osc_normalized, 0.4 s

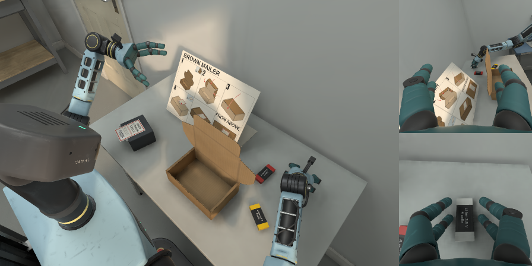R 669 -234 38, 70 4 -71, 6 -100 0, 47, tips 19 -31 131, 19 32 131, -19 32 131, -19 -32 131. L 474 315 382, 35 -92 -16, -90 -29 -33, 112, tips 19 66 131, 19 -66 131, -19 -66 131, -19 66 131. Base. Camera 109 -294 852, 42 47 -77, 70 -71 -5

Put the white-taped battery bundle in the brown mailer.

[0.006, 0.002, -0.016, 0.000, 0.000, 0.000, 0.42, 0.000, 0.031, 0.004, 0.000, -0.036, 0.003, 0.000, -0.026, 0.003, 0.000, 0.010, 0.003, -0.002, 0.000, 0.001, 0.000, 0.000, 0.000, -1.00, 0.000, 0.000, 0.000, 0.000, 0.000, 0.000, 0.000, 0.000, 0.000, 0.000, 0.000, 0.000, 0.000, 0.000, 0.000]
